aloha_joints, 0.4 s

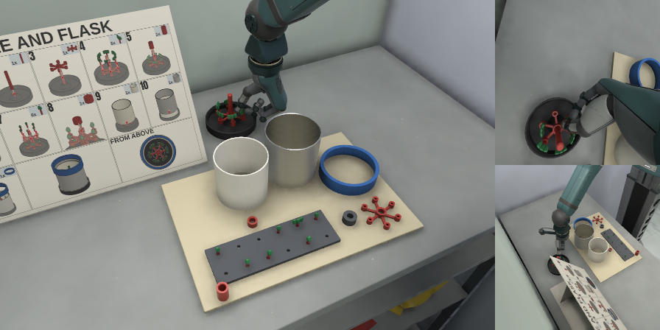R joints -9 78 54 46 138, 717 112 34, 40 47 -79, -50 -61 -61, 0, tips 21 24 125, 20 39 113, 6 40 63. Torso joints 817. Base. Camera 131 447 573, 61 -34 -72, -50 -87 -1
[-0.152, 1.370, 0.946, 0.804, 2.417, 0.00, 0.021, 0.024, 0.125, 0.020, 0.039, 0.113, 0.006, 0.040, 0.063, 0.817, 0.000, 0.000, 0.000]

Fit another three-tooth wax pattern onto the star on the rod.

[-0.187, 1.347, 0.999, 0.767, 2.748, 0.00, 0.021, 0.025, 0.125, 0.020, 0.039, 0.114, 0.006, 0.040, 0.064, 0.817, 0.000, 0.000, 0.001]
